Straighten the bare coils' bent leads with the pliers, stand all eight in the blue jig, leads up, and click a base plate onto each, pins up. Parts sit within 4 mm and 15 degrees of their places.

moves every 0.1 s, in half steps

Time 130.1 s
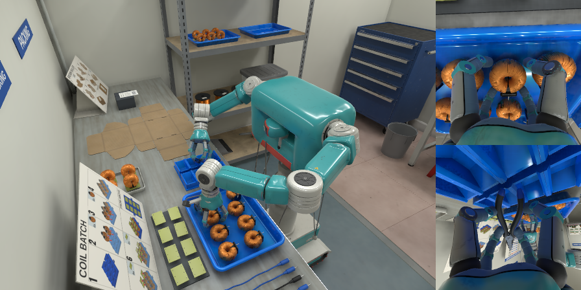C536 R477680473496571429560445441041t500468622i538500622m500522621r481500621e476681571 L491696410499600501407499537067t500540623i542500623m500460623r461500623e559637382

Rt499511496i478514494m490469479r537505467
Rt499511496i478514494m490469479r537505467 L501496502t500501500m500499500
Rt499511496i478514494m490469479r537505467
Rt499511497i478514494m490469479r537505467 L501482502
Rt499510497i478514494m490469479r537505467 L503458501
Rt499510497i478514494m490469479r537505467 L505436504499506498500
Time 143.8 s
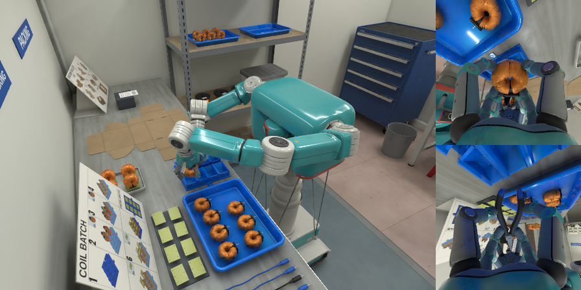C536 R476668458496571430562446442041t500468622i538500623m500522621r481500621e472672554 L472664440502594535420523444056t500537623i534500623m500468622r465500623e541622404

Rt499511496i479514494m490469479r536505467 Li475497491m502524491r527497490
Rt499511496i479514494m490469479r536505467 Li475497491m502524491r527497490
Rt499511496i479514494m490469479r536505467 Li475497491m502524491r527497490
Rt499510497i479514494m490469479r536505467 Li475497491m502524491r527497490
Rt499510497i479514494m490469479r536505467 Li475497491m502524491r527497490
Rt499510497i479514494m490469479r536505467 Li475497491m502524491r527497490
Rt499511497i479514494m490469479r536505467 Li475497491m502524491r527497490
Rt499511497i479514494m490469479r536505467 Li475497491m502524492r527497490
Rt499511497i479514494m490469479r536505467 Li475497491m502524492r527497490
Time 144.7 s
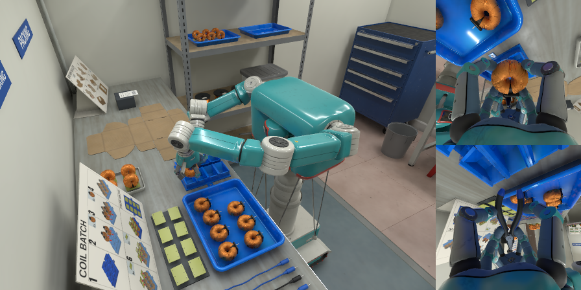C536 R475668459496571430561446442041t500468622i538500623m500522621r481500621e472672554 L472664440502594535420523444056t500537623i534500623m500468622r465500623e541622404

R499496503t499511496i479514494m490469479r536505467 Li475497491m502524492r527497490
R507496501t499511496i479514494m490469479r536505467 Li475497491m502524491r527497490
R517500502t499511496i479514494m490469479r536505467 Li475497491m502524491r527497490
R515512519502500499500t499510497i478514494m490469479r536505467 Li475497491m502524491r527497490
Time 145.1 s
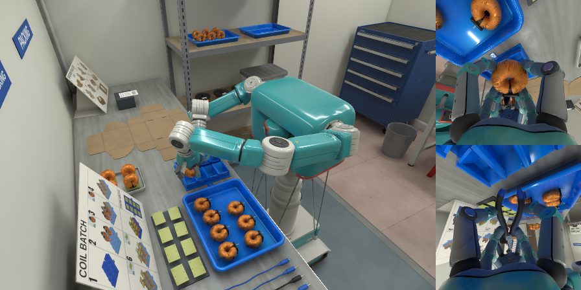C536 R477669459495571430560446441041t500468621i538500622m500522621r481500621e472672554 L473664440503594535420523445056t500537623i534500623m500467623r465500623e542622404

R499526535507494501500t499510497i478514494m490469479r536505467 Li474497491m502524491r527497490
R463526532521484505500t499510497i478514494m490469479r536505467 Li474497491m502524491r527497490
R434518516534474508500t499510497i478514494m490469479r536505467 L504494500i474497491m502524491r527497490
R418512509543468511500t499510497i478514494m490469479r536505467 L518494492509492504500i474497490m502524491r527497490
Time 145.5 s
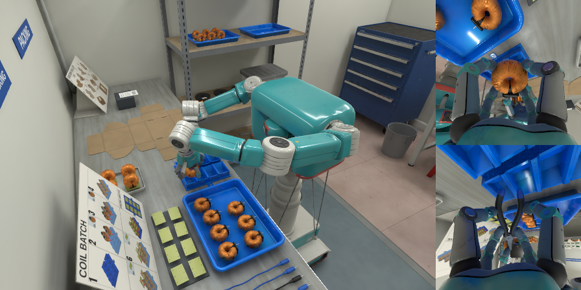C536 R468675464501583444571460442041t500468622i538500623m500522621r481500621e470669557 L473664440502594535420523445056t500537623i534500623m500467623r465500623e542622404

R417512507544468510500t499510497i478514494m490469479r536505467 L535492485520482507500i474497490m502524491r527497490
R419512506543468511500t499510497i478514494m490469479r536505467 L553488475530472509500i474497490m502524491r527497490
R419514506543468513500t499510497i478514494m490469479r536505467 L565486473537464509500i474497490m502524491r527497490
R417516507543466513500t499510497i478514494m490469479r536505468 L573484471541462512500i474497490m502524491r527497490
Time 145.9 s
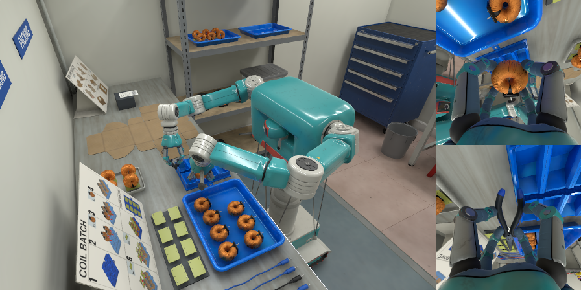C536 R452678466504595470584481450041t500468622i538500623m500522621r481500621e467654546 L482663436489585552429530436056t500537623i534500623m500467623r465500623e557626384

R420518508543468511500t499510497i478514494m490469479r536505468 L575484470543462513500i474497490m502524491r527497490
R431536508535474510500t499510497i478514494m490469479r536505468 L573486471543462511500i474497490m502524491r527497490
R449554507527480508500t499510497i478514494m490469479r536505468 L570488473540464510500i474497490m502524491r527497490
R471562505515488506500t499510497i478514494m490469479r536505468 L561488478533468509500i474497490m502524491r527497490
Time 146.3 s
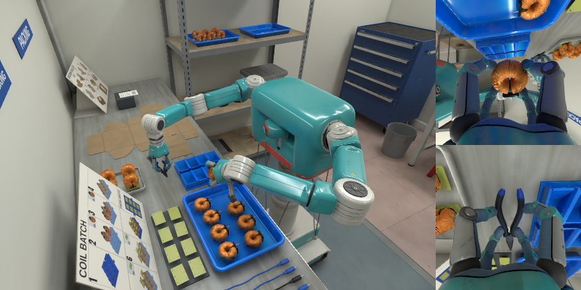C536 R436688468501600499594498466041t500468622i538500623m500522621r481500621e471645532 L498660429462561569447547429056t500537623i534500623m500467623r465500623e584632368

R490556503505496504500t499510497i478514494m490469479r536505468 L549490482527474508500i474497490m503524491r527497490
R497542504t499510497i478514494m490469479r536506468 L534492491519482505500i474497490m503524491r527497490
R501526502t499510497i478514494m490469479r536506468 L522494495514488504500i474497490m503524491r527497490
R502510499t499510497i478514494m490469479r536506468 L511494496i474497490m503524491r527497490
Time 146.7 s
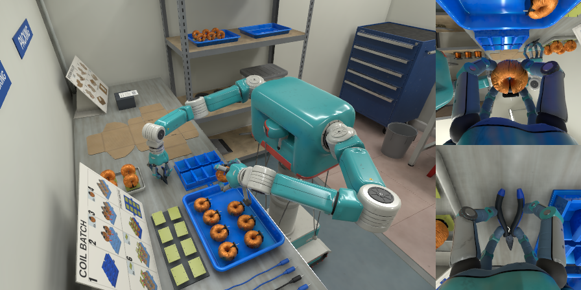C536 R435697468500600499594500467041t500468622i538500623m500522621r481500621e472649530 L504659426451551571454555430056t500537623i534500623m500468623r465500623e599634365

R503502501t499510497i478514494m490469479r536506468 Li474497490m503524491r527497490
Rt499510497i478514494m490469479r536506468 Li474497490m503524491r527497490
Rt499510497i478514494m490469479r536506468 L501496502500500500500i474497490m503524491r527497490
Rt499510497i478514494m490469479r536506468 Li474497490m503525491r527497490
R503500501t499510497i478514494m490469479r536506468 Li474497490m503525491r527497490
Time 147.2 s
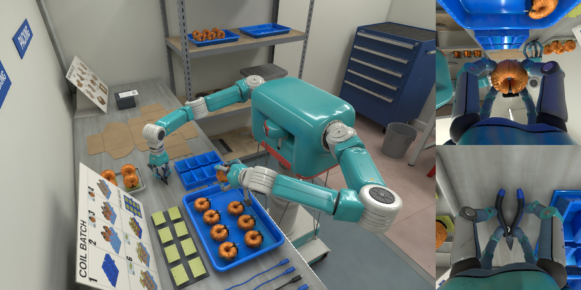C536 R435697468500600499594500467041t500468622i538500623m500522621r481500621e472649531 L504659426451550571455555430056t500537623i534500623m500468623r465500623e599634365

R501504502t499510497i478514494m490469479r536506468 Li474497490m503525491r527497490
R501506502t499510497i478514494m490469479r536506468 Li474497490m503525491r526497490
R503504501t499510497i478514494m490469479r536506468 Li474497490m503525491r526497490
R503504501t499510497i478514494m490469479r536506468 Li474497490m503525491r526497490
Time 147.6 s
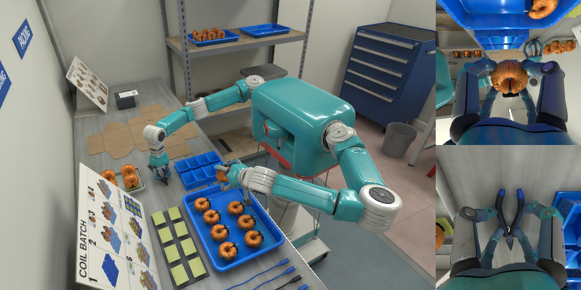C536 R435699468500600499594500467041t500468622i538500623m500522621r481500621e472650531 L504659426451550571455555430056t500537623i534500623m500467623r465500623e599634365

R502506499t499510497i478514494m490469479r536506468 Li474497491m503525491r526497491
R501496502t499510497i478514494m490469479r536506468 Li474497490m503525491r526497491
Rt499510497i478514494m490469479r536506468 Li474497490m503525491r526497491
Rt499510497i478514494m490469479r536506468 Li474497490m503525491r526497491
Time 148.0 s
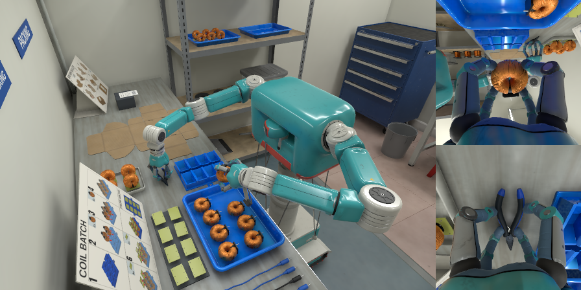C536 R435699468500600499594500467041t500468622i538500622m500522621r481500621e472650530 L504659426451551571455555430056t500537623i534500623m500467623r465500623e599634365

Rt499510497i478514494m490469479r536506468 Li474497490m503525491r526497491
Rt499510497i478514494m490469479r536506468 Li474497490m503525491r526497491
Rt499510497i478514494m490469479r536506468 Li474497490m503525491r526497491
R502498499t499509497i479510495m493470480r535503470 Li474497490m503525491r526497491
Rt500504499i491503499m495486494r518502490 Li474497490m503525491r526497491
Rt500499500i501500500m500501500r500500501 Li474497490m503525491r526497491
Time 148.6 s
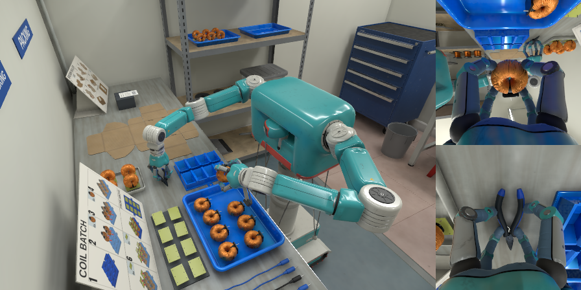C536 R435699468500600499594500467041t500468622i538500623m500522621r481500621e472650530 L504659426451551571455555430056t500537623i534500623m500467623r465500623e599634365

Rt500498500i502500500m500502500r498500500 Li474497490m503525491r526497491
R501496502500500500500t500497500i502500500m500503500r497500500 Li474497490m503525491r526497491
Rt500497500i503500500m500504500r496500500 Li474497490m503525491r526497491
Rt500490501i509500500m500517501r483500501 Li474497490m503525491r526497491
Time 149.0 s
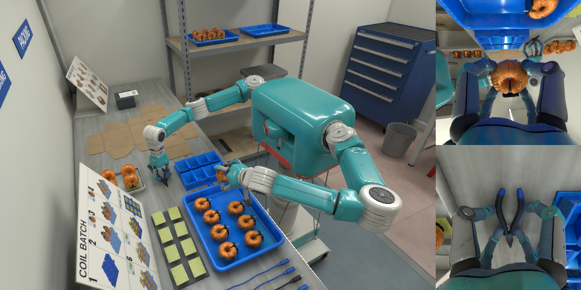C536 R435699468500600499594500467048t500464622i542500623m500525621r478500621e472650530 L504659426451550571455555430056t500537623i534500623m500467623r465500623e599634365

Rt500479501i520500500m500528502r471500502 Li474497490m503525491r526497491
Rt500469499i530500498m500532501r466500501 Li474497490m503525491r526497491
Rt500468496i530500496m500524500r473500500 Li474497490m503525491r526497491
Rt500486498i514500498 Li474497490m503525491r526497491
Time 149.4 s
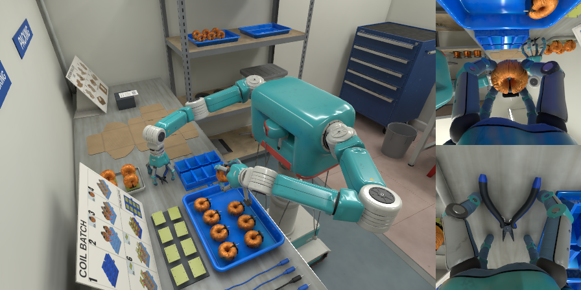C536 R435699468500600499594500467109t500434622i569500622m500556623r446500624e472650530 L504659426451551571455555430056t500537623i534500623m500467623r465500623e599634365

Rt500501501i499500501m500506500 Li474497490m503525491r526497491
R503498501t500510503i491500502r497500500 Li474497490m503525491r526497491
Rt500508502i490500502 Li474497490m503525491r526497491
Ri492500501 Li474497490m503525491r526497491
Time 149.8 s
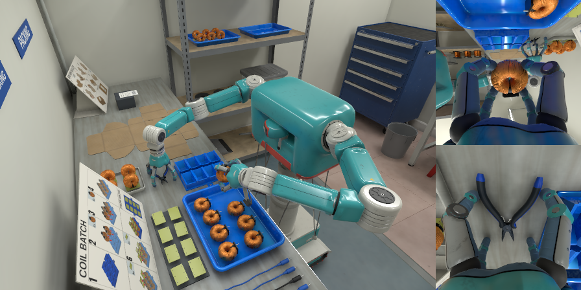C536 R435699468500600499594500467112t500436623i567500623m500562623r439500623e472650530 L504659426451551571455555430056t500537623i534500623m500467623r465500623e599634365

Rt500501500i497500500 Li474497490m503525491r526497491
Rt500509502i487500503m500486502r514500502 Li473497490m503525491r526497491
Rt500516502i477500503m500475501r525500501 Li473497490m503525491r526497491
R503492501500498500500t500512502i482500503m500482501r519500501 Li473497490m503525491r526497491
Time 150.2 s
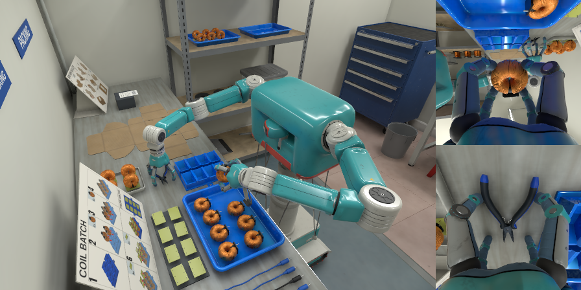C536 R435699468500600499594500467093t500444625i556500625m500551625r449500625e472650530 L504659426451551571455555430056t500537623i534500623m500467623r465500623e599634365

R504486500t500497501i500500501m500503501r497500501 Li473497490m503525491r526497491
R504476500500498500500t500484499i517500498m500522499r477500499 Li473497490m503525490r526497491
R504462500t500483498i520500497m500525498r475500498 Li473497490m503525490r526497491
R507442501 Li473497490m503525490r526497491
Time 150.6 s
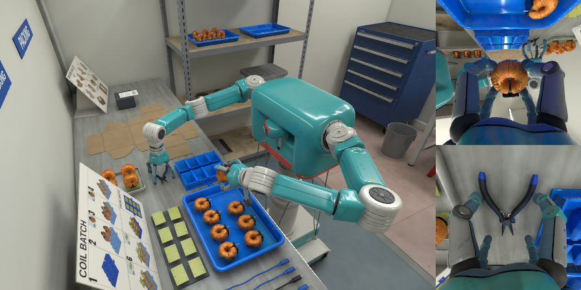C536 R436694468500600499595500468111t500436625i562500625m500561625r439500625e472648530 L504659426451551571455555430056t500537623i534500623m500467623r465500623e599634365

R514424504m500508498 Li473497490m504525491r526497491
R522412511 Li473497490m504525491r526497491
R531410515e487458521 Li473497490m504525490r526497491
R534420516e488452527 Li473497490m504525490r526496491
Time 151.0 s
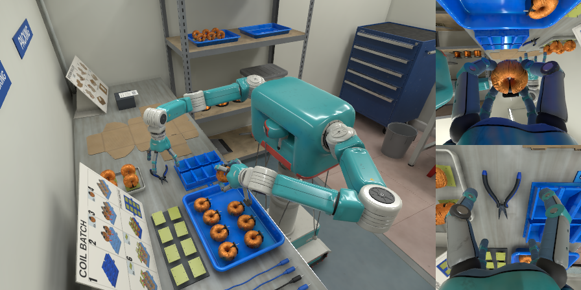C536 R440678469500600500595500468124t500431624i568500623m500568623r432500623e470640534 L504659426451550571455555430056t500537623i534500623m500467623r465500623e599634365

R530434513e491448525 Li473497490m504525490r526496491
R522452511e495460521 Li473497490m504525491r526496491
R514468508e498474513 Li473497490m504525491r526496491
R507482505e499482507 Li473496490m504525490r526496491
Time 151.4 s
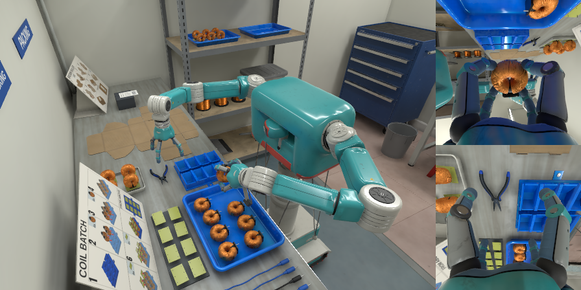C536 R445667472500600500595500468124t500431623i568500623m500569623r432500623e468631538 L504659426451550571455555430056t500537623i534500623m500467623r465500623e599634365

Re500492500 Li473496490m504525490r526496491
R503496501 Li473496490m504525490r526496491
Li473496490m504525490r526496491
Li473496490m504525490r525496491
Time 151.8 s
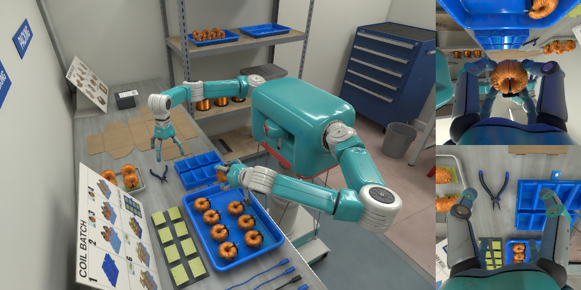C536 R445667472500600500595500468124t500431623i568500623m500569623r432500623e468630538 L504659426451551571455555430056t500537623i534500623m500467623r465500623e599634365

Ri503500499r497500499 Li473496490m504525490r525496491
Rt500499500i511500496m500502500r489500496 Li473496490m504525490r525496491
Rt500497500i518500492m500503500r483500493 Li473496490m504525490r525496491
Rt500497500i520500490m500503500r478500489 Li473496490m504525490r525496491
Ri515500492m500502500r482500489 Li473496490m504525490r525496491
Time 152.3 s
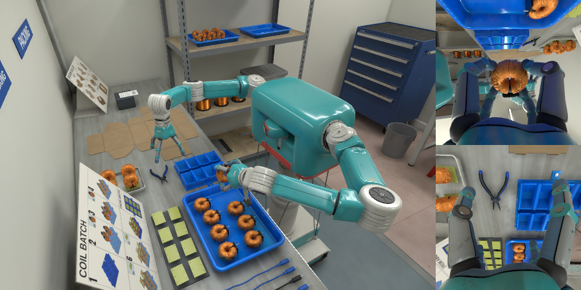C536 R445667472500600500595500468126t500428623i584500617m500572623r416500617e468630538 L504659426451551571455555430056t500537623i534500623m500467623r465500623e599634365

Rt500499500i509500494 Li473496490m504525490r525496491
Ri507500494r495500496 Li473496490m504525490r525496491
Li473496490m504525490r525496491
Rt500502500m500498500 Li473496489m504525490r525496491
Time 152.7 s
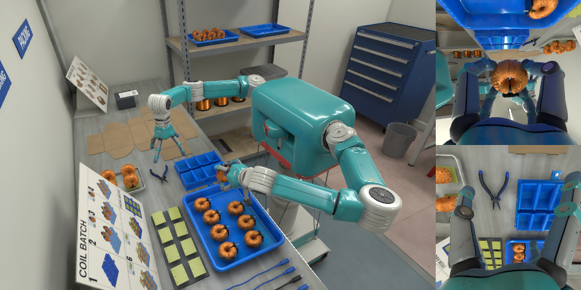C536 R445667472500600500595500468126t500427623i595500610m500573623r406500611e468630538 L504659426451551571455555430056t500537623i534500623m500467623r465500623e599634365

R508494498497486499500t500510500m500489501 Lt500482494i473496489m504525490r525496491
R514492492493468495500t500511500m500487500 Li473496490m504525490r525496491
R523490487488450491500t500511500m500489500 Li473496490m504525490r525496491
R530488484485436490500t500508499m500490499 Li473496489m504526490r525496491
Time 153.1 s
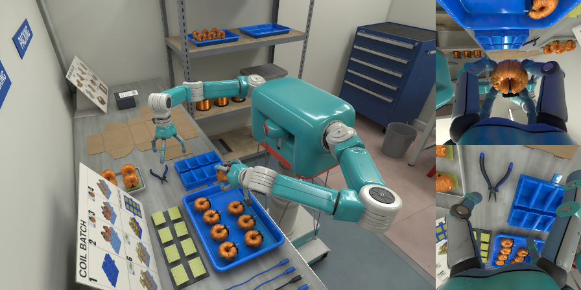C536 R449666470506600495600494495105t500440624i596500608m500559623r405500609e468631538 L504659426451551571455555430056t500537623i534500623m500467623r465500623e599634365

R532488480484426488500t500506500m500489500 Li473496489m504526490r525496491
R534486479483422486500t500505500m500488500 Li473496489m504526490r525496491
R534486479483422486500t500505500m500495500 Li473496489m504526490r525496491
R534486479482422487500t500507500m500495500e508492477 Li473496489m504526490r525496491
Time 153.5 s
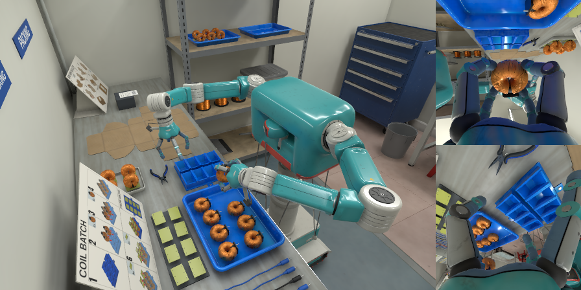C536 R456663465521597490585487551088t500447623i596500608m500549623r405500609e469632536 L504659426451551571455555430055t500537622i534500623m500467623r465500623e599634365

R534486479480422488500t500508500m500496500e510492476 Li473496489m504526490r525496491
R534486479477424492500t500498500m500497500 Li473496489m504526490r525496491
R534486479474424494500t500507500i498500502m500483498r501500500 Li473496489m504526490r525496491
R534486479470426499500t500501500i500500501m500499500r499500499 Li473496489m504526490r525496491
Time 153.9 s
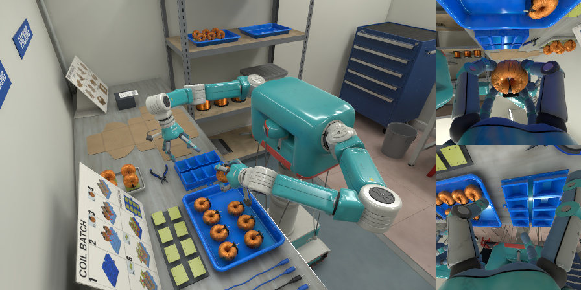C536 R463661460533594488543496590073t500453624i596500609m500539623r406500610e471631531 L504659426451551571455555430055t500537622i534500623m500467623r465500623e599634365

R536486478463428502500t500503499 Li473496489m504526490r525496491
R537488480456432504500t500502500m500506501r497500497 Li473496489m504526490r525496491
R535488481453434506500t500502500m500503500 Li473496489m504526490r525496491
R533488482451434506500i502500499 Li473496489m504526490r525496491
